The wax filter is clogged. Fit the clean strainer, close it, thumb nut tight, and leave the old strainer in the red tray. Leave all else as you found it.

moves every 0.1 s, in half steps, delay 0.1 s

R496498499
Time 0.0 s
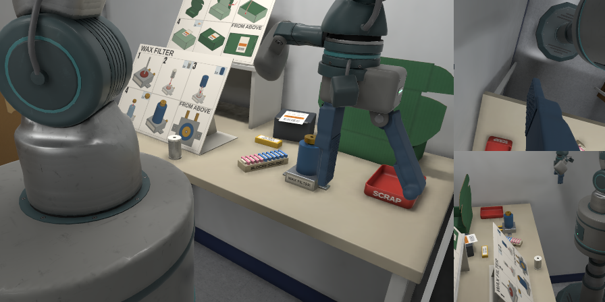C524 R538556353500600500421500561090e474421357

hold
R498496500
R498496500e490508501
Re484516502
Re478520501
Re478522501
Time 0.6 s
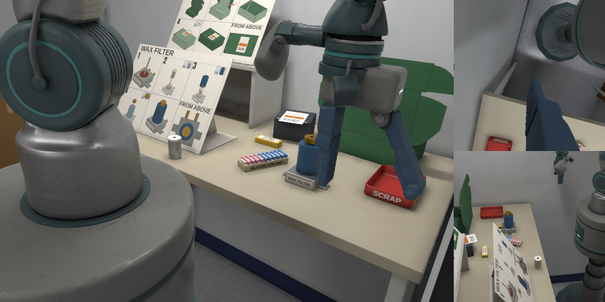C524 R538556353500600500421500561090e472422357

Re475526503
Re471530502
Re469534502
Re469536502
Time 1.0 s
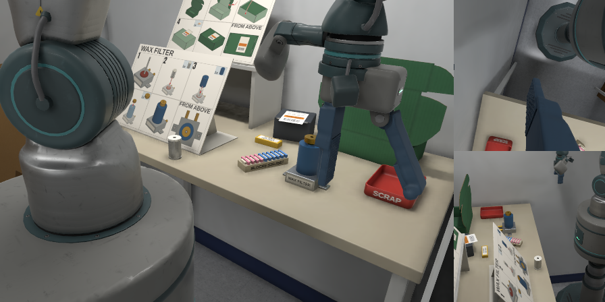C524 R538555353500600500421500561090e465429358

Re469538502
Re469540502
Re469542502
Re471542502
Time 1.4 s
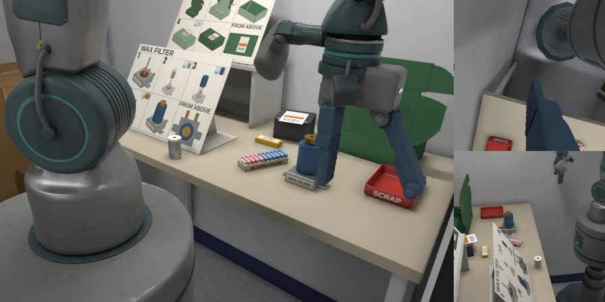C524 R538555353501600500421500561090e459437358

Re473542503
Re476542501
Re478544501
Re480544501
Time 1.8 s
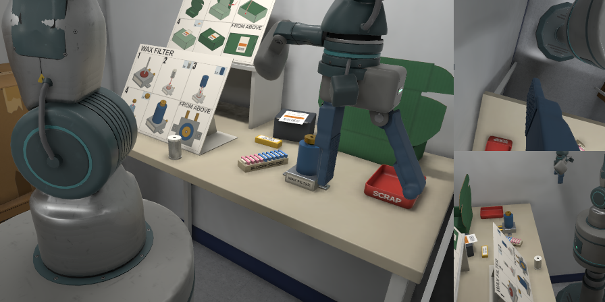C524 R538555353501600500421500561090e455444359

Re480544501
Re482544502
R498500500e486538500
Re490532501
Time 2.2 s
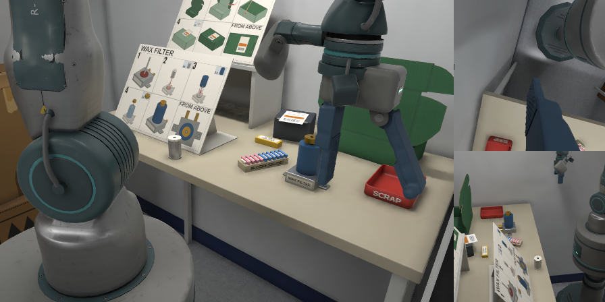C524 R538555353501600500421500561090e450455359

Re492524501
Re494520501
hold
Re498510500
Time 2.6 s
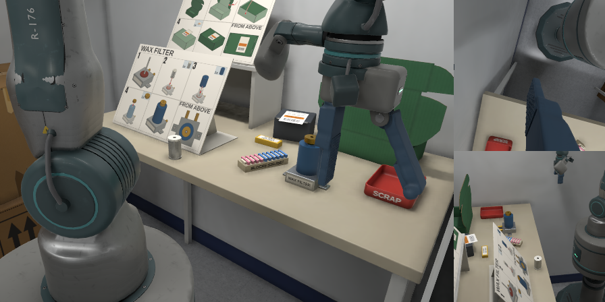C524 R538555353500600500421500561090e448459359

hold
hold
hold
hold
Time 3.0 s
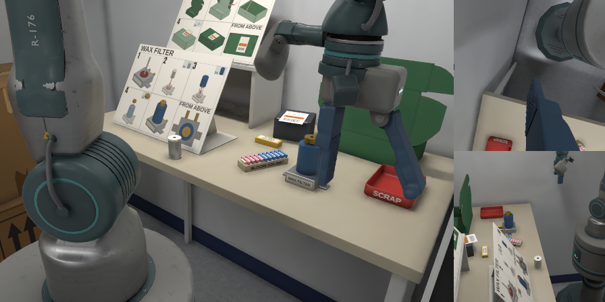C524 R538555353500600500421500561090e448460359

R502500518500506500460
R506502543500514500460
R514504575500522500460
R517504597500528500500
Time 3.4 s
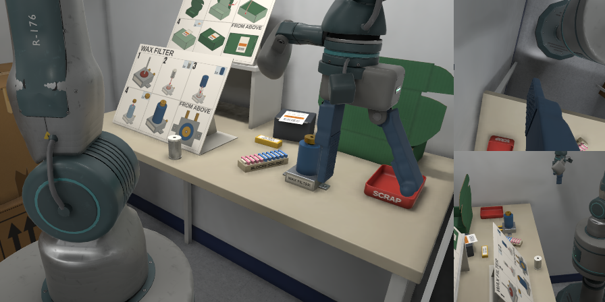C524 R539556359500600500425500566086e450460359

R523504618500534498471
R525504630502538498500
R526506637502540498500
R526506639504540499500
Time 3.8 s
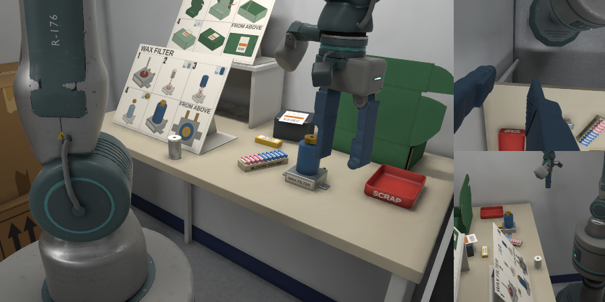C524 R543557380500600499441501580047e457460360

R526506639504540499500
R524504636504540499500
R526504637502540498500
R526504639502540498500
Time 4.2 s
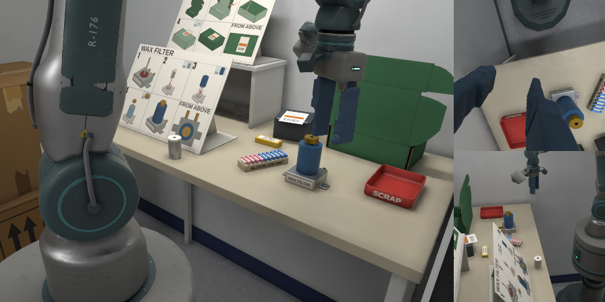C524 R549559408500600499466501594047e470462368

R526506639504540499500
R524506634504538499500
R524506622502536498500
R520506608502530498500
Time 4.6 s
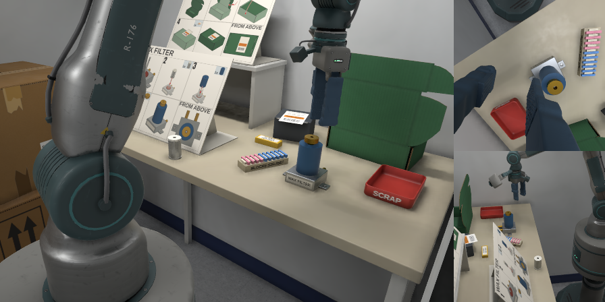C524 R555560440500600499497501600047e485469386

R515516573504520499500
R507524539504512499500
R502518512
hold
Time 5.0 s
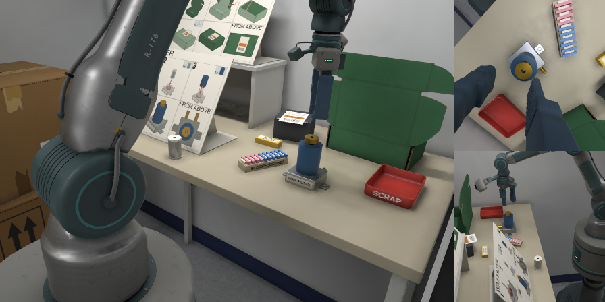C524 R557564454500600499511501599047e490473392

hold
hold
R498498500500500500500
hold
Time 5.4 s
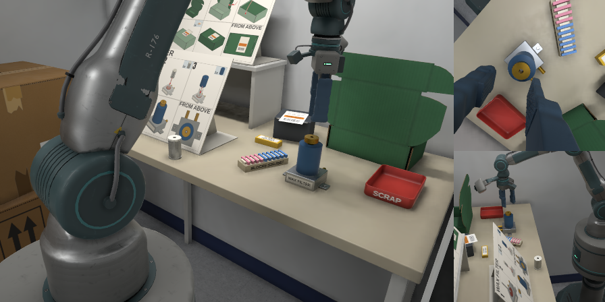C524 R557565454500600500511500599047e490473392

R498508502
R494524501
R492542503
R492552501
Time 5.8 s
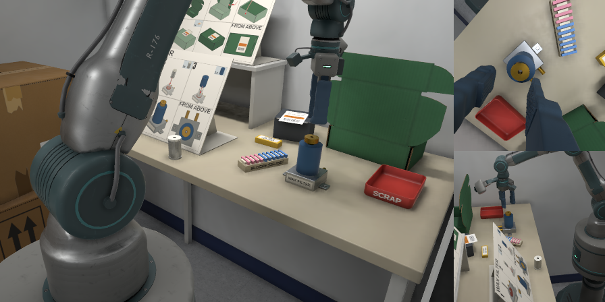C524 R557567454500600500511500599047e490473393

R496554501
R498546500
R498532498500500500493
R497514494
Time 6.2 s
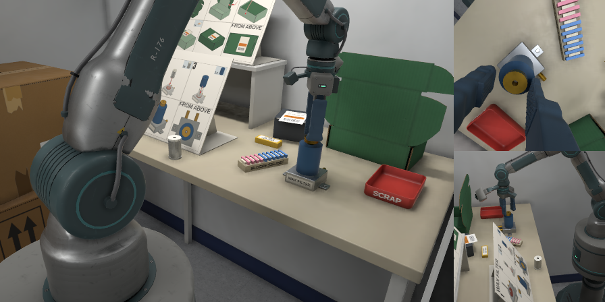C524 R556579454500600500511500599047e493475396

R497500494
hold
hold
R498498500500500500460
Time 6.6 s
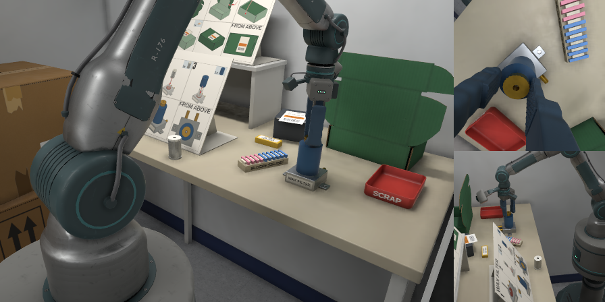C524 R556580454500600500511500599040e492475395

hold
hold
hold
hold
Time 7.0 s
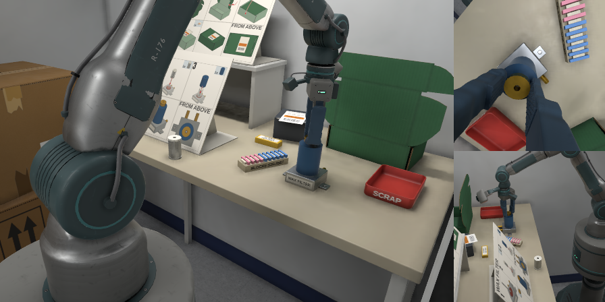C524 R556580453500600500511500599033e493475395

hold
R496498501500484500500
R494498501500466500500
R490498499500446500500
R488498498500428500500
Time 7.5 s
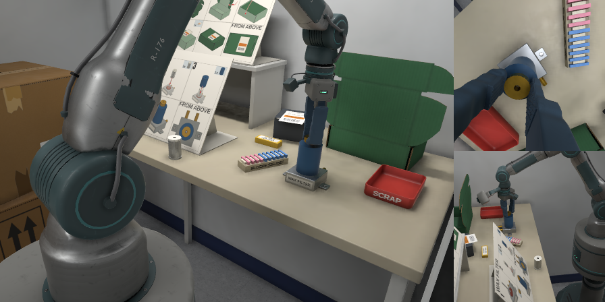C524 R555580453500600500490500599033e492475395

R486498496500408500500
R485498494500394500500
R485498490500386502500
R487498488500386502500
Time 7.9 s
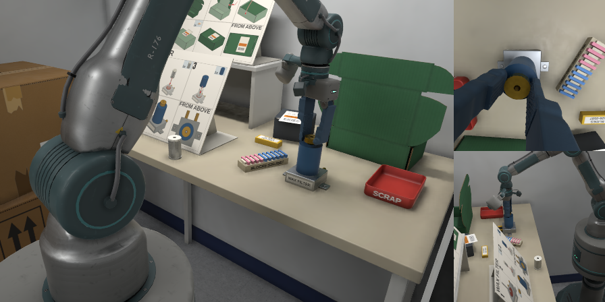C524 R553580452501600500427501568033e490473394

R492498487500386502500
R494498485500384502500
R498498484500384502500
R502498484500386502500
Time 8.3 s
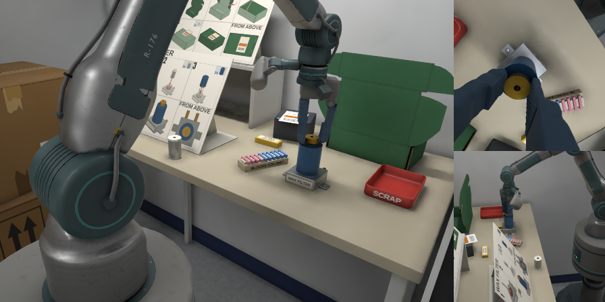C524 R552580449501600501400501492033e489472392

R504498484500386502500
R508498487498384502500
R510498489498384500500
R513498492498386500500
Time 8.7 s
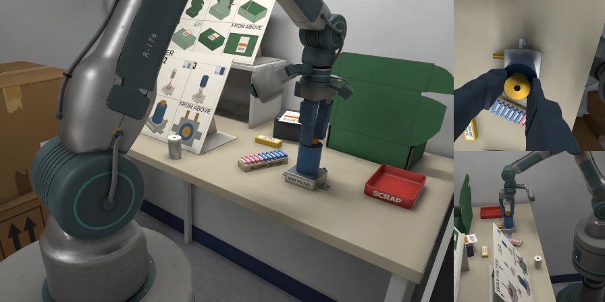C524 R553580446500600501430500428033e489472391

R515498494500386500500
R514498498500386500500
R516498502500386498500
R514498504500392498500
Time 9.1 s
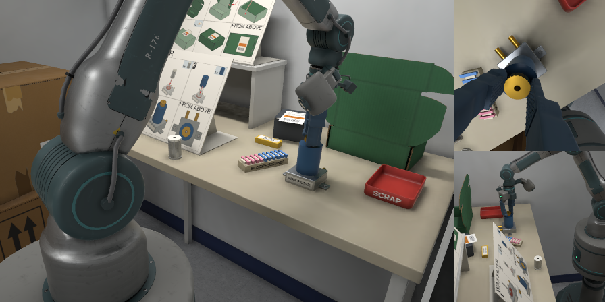C524 R556580445499600500515500401033e491473391

R510498503500430498500
hold
R500498502
hold
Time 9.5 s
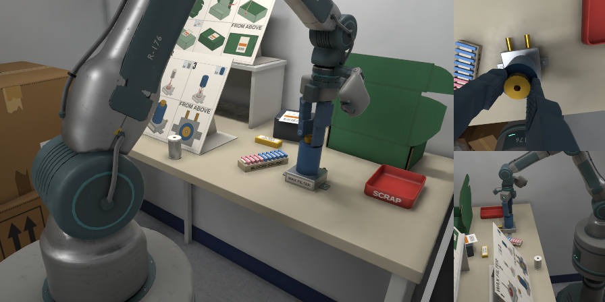C524 R557580446499600500545500410033e492473391

R500498502500500498510
R500498498500500498509
R499498496500510498500
R491498493500552498500
R483496494500596498500
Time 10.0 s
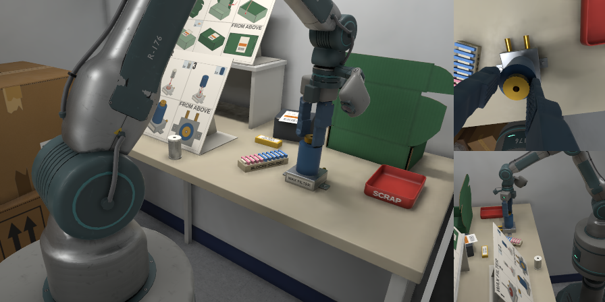C524 R558580445500600500540500408042e491473391

R478496497500620500500
R475496503500624500500
R479498507500626500500
R480498512500626500500
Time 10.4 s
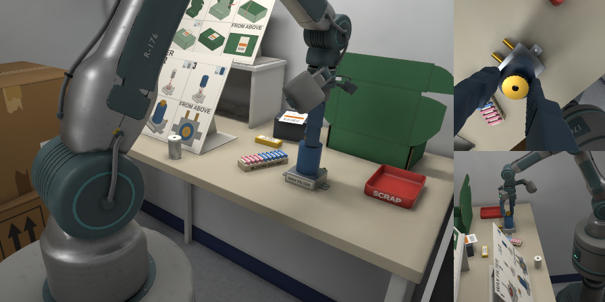C524 R554580445500600500458500409042e489472390

R484498514500626500500
R488498517500624500500
R492498517500624500500
R498498518502624500500
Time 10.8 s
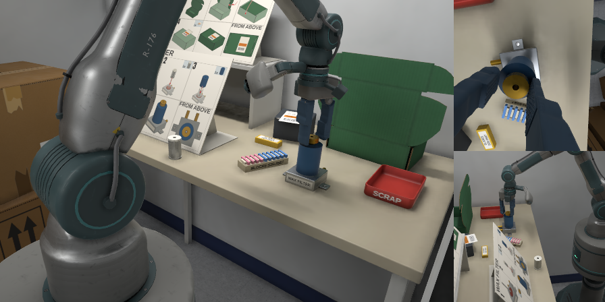C524 R551580448500600499403500477042e488472392

R502498518502624498500
R506498519500624498500
R510496517500626498500
R514496514500626498500
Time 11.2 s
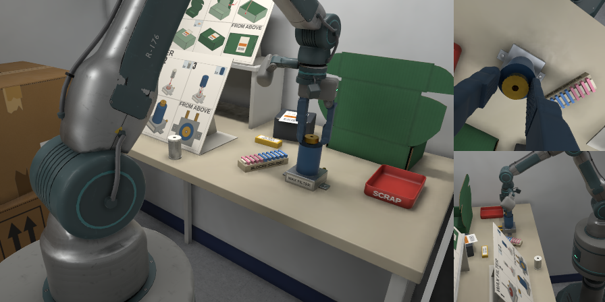C524 R552580452500600499421500561042e490474394

R515498508502624498500
R518498504502624498500
R518498500500624498500
R519498496500624498500
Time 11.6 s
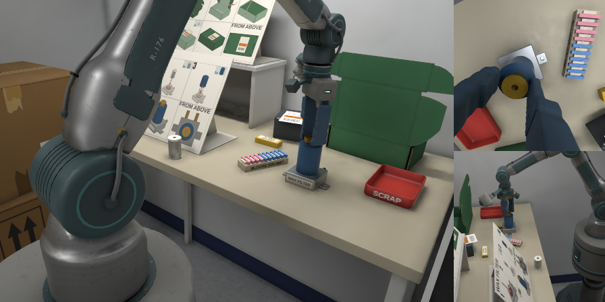C524 R556580454500600500499500600042e493475396

R517498492500624498500
R516496486500624498500
R512496483498624498500
R509498481498626498500
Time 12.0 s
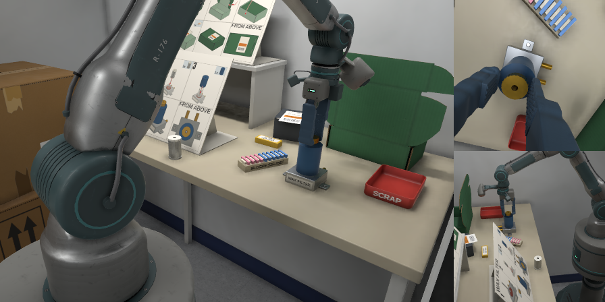C524 R559580453500600500570500572042e494476395

R503498480500626498500
R499496478500624498500
R493496479498624500500
R490498483498616500487
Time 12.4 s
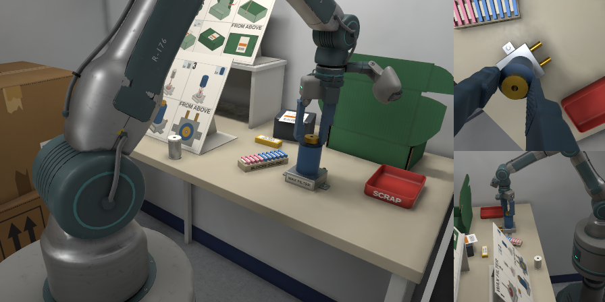C524 R561580449500600501599500490042e494475393

R491498491498574500500
R492498499500520500500
R497498508500454500500
R502496512500404500500
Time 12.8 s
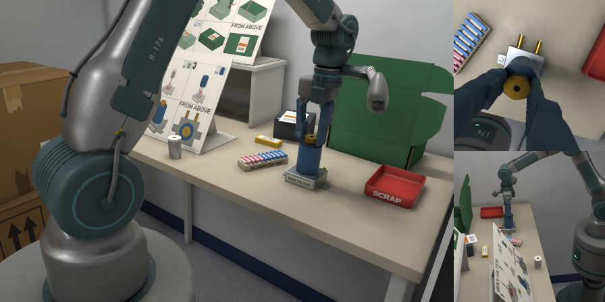C524 R559580447500600500582500443033e493474392

R502496516500378502500
R498496518500374500494
R494496517502374500500
R492496515502376500500
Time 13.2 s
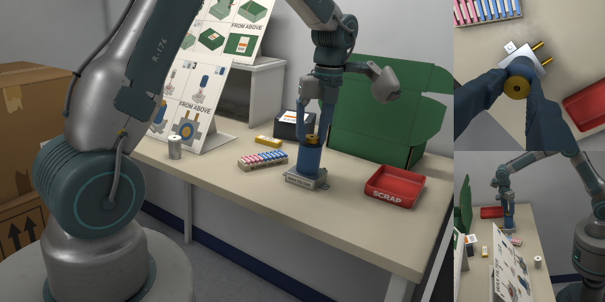C524 R560580450500600499597500524033e494475394

R488496513502376502500
R485496510502376502500
R483496508502376502500
R481496504502376502500
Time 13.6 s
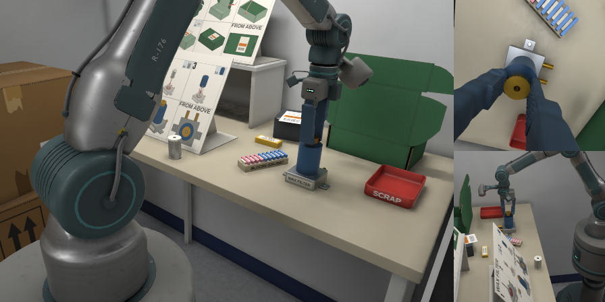C524 R557580453501600500542500591033e492475395

R480496499500374502500
R480496495500374502500
R483496492499376504500
R485496490499376504500
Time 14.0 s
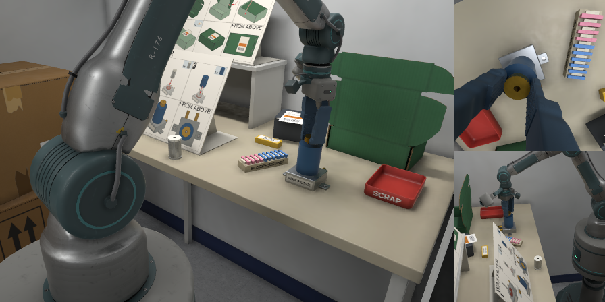C524 R554580453501600500455500589033e490474394

R488496486500376502500
R490496485500376502500
R494496483500376502500
R498496482498374502500
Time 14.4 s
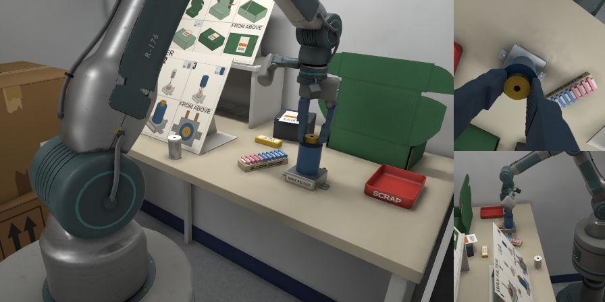C524 R552580450500600501402500521033e489472392

R502496482498374500500
R506496483498376500500
R510496485498376500500
R512496487500376500500
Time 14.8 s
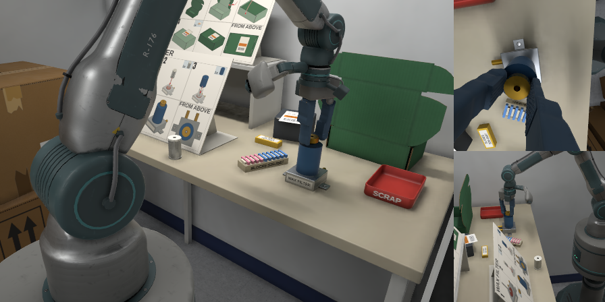C524 R552580447500600501423500437033e489472390

R513496492500376500500
R515496496500374500500
R516496500500374498500
R516496502500384498500
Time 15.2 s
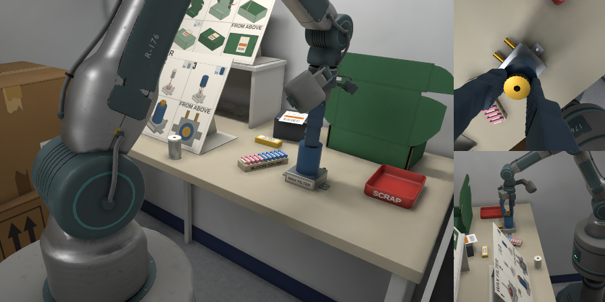C524 R556580445498600500502500400033e491473391

R510496503501426496500
R502498502501470496500
hold
R498498500
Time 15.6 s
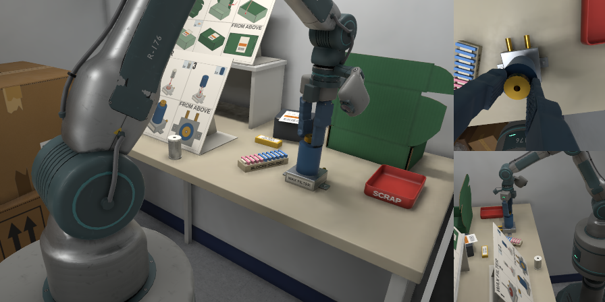C524 R558580446500600500545500411033e492473391

R498498500500502500510
R498496498500502500509
R499496496500508500500
R493496493500550500500
